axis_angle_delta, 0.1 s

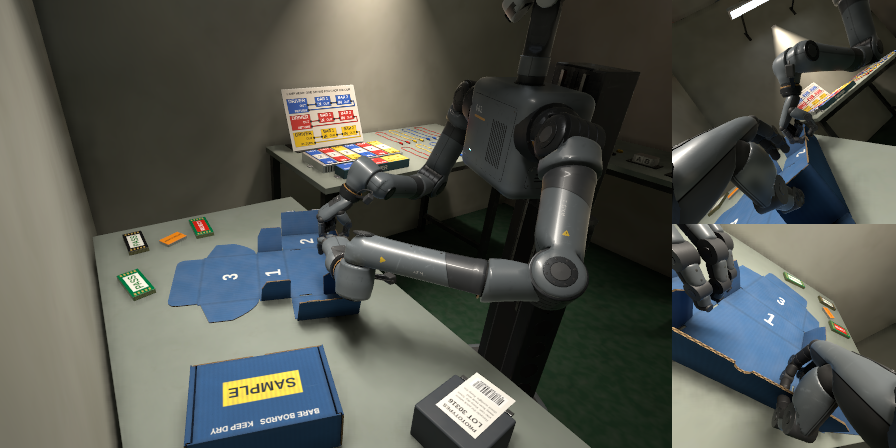R 500 -73 51, -11 1 -99, 99 -6 -11, 0, tips 18 30 107, 24 45 105, 6 45 64, -13 42 57. L 515 98 85, 7 -61 -79, -11 78 -62, 53, tips 18 -11 124, 27 -80 125, 6 -80 125, -16 -80 121. Base. Camera 643 953 644, -13 -88 -46, -99 13 3

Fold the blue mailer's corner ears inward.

right position: -0.2 -0.1 -0.9; rotation: -0.20 0.97 0.11 0.6; thumb: 0.1 1.3 -0.6; index: -0.1 -1.1 -0.7; middle: 0.0 0.0 0.0; ring: 0.0 0.0 0.0
left position: -0.2 -3.0 -0.1; rotation: 0.37 -0.75 0.55 0.2; gripper: 4.9; thumb: -0.1 -0.3 0.0; index: 0.0 0.1 0.0; ring: 0.0 0.0 0.0
base: 0.0 0.0 0.0
